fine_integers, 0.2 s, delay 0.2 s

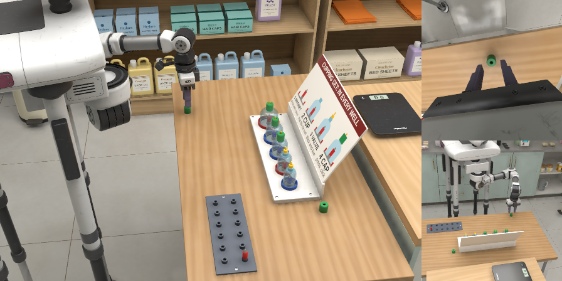R 519 210 51, 0 0 -100, 14 99 0, 38. Base. Camera 163 -1193 991, 24 76 -61, 95 -31 -2
51923,21002,5082,2139,31311,24,3822,0,0,0

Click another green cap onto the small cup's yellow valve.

51908,20930,2536,2138,31310,20,3822,0,-1,0
